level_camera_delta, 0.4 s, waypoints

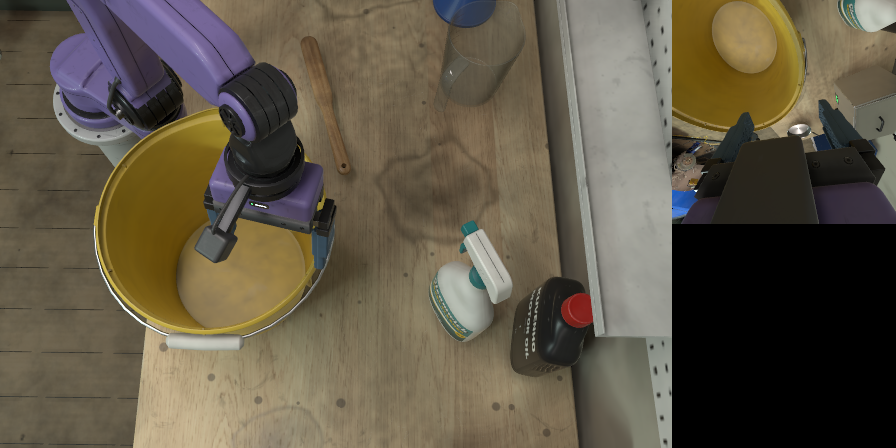R -62 662 207, -2 98 -22, 97 -4 -25, 94. Camera 1001, 1 95 32, 100 -1 0

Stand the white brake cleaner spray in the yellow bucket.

R567511489478481500500
